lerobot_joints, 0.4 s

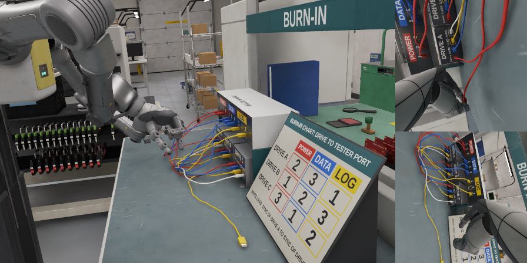R joints 77 68 -126 137 -7 -72 77, 510 -261 207, 34 -46 -82, 80 60 0, 15, tips 15 29 134, 16 73 136, 7 47 80, -11 44 71. L joints 11 45 -53 92 -40 -62 40, 587 406 57, 38 79 -49, -91 40 -6, 1, tips 16 -36 135, 17 -59 135, 7 -48 68, -11 -45 61. Torso joints 908. Base. Camera 459 -1205 523, 12 95 -28, 99 -15 -7
{"right_j1.pos": 76.9, "right_j2.pos": 67.9, "right_j3.pos": -126.0, "right_j4.pos": 137.4, "right_j5.pos": -7.0, "right_j6.pos": -72.0, "right_j7.pos": 77.4, "right_grip.pos": 15, "right_thumb_x.pos": 14.9, "right_thumb_y.pos": 28.6, "right_thumb_z.pos": 134.3, "right_index_x.pos": 16.5, "right_index_y.pos": 73.0, "right_index_z.pos": 135.6, "right_middle_x.pos": 6.7, "right_middle_y.pos": 46.8, "right_middle_z.pos": 79.9, "right_ring_x.pos": -10.7, "right_ring_y.pos": 43.5, "right_ring_z.pos": 71.3, "left_j1.pos": 11.1, "left_j2.pos": 45.4, "left_j3.pos": -53.1, "left_j4.pos": 92.2, "left_j5.pos": -40.2, "left_j6.pos": -62.2, "left_j7.pos": 40.0, "left_grip.pos": 1, "left_thumb_x.pos": 16.0, "left_thumb_y.pos": -36.0, "left_thumb_z.pos": 135.2, "left_index_x.pos": 17.4, "left_index_y.pos": -58.8, "left_index_z.pos": 135.4, "left_middle_x.pos": 7.2, "left_middle_y.pos": -48.1, "left_middle_z.pos": 68.0, "left_ring_x.pos": -10.7, "left_ring_y.pos": -45.5, "left_ring_z.pos": 60.7, "t1.pos": 908.4, "forward.pos": 0.0, "left.pos": 0.0, "turn_left.pos": 0.0}

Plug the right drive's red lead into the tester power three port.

{"right_j1.pos": 77.0, "right_j2.pos": 67.9, "right_j3.pos": -125.9, "right_j4.pos": 137.4, "right_j5.pos": -6.9, "right_j6.pos": -71.9, "right_j7.pos": 77.4, "right_grip.pos": 14, "right_thumb_x.pos": 15.4, "right_thumb_y.pos": 28.5, "right_thumb_z.pos": 134.4, "right_index_x.pos": 16.3, "right_index_y.pos": 72.2, "right_index_z.pos": 135.5, "right_middle_x.pos": 6.6, "right_middle_y.pos": 46.5, "right_middle_z.pos": 79.8, "right_ring_x.pos": -10.6, "right_ring_y.pos": 43.5, "right_ring_z.pos": 71.4, "left_j1.pos": 12.4, "left_j2.pos": 52.7, "left_j3.pos": -55.0, "left_j4.pos": 106.4, "left_j5.pos": -36.7, "left_j6.pos": -58.0, "left_j7.pos": 32.1, "left_grip.pos": 0, "left_thumb_x.pos": 19.1, "left_thumb_y.pos": -63.2, "left_thumb_z.pos": 124.4, "left_index_x.pos": 21.6, "left_index_y.pos": -36.1, "left_index_z.pos": 124.7, "left_middle_x.pos": 7.2, "left_middle_y.pos": -48.1, "left_middle_z.pos": 68.0, "left_ring_x.pos": -10.7, "left_ring_y.pos": -45.8, "left_ring_z.pos": 59.7, "t1.pos": 907.9, "forward.pos": -0.1, "left.pos": 0.0, "turn_left.pos": 0.0}
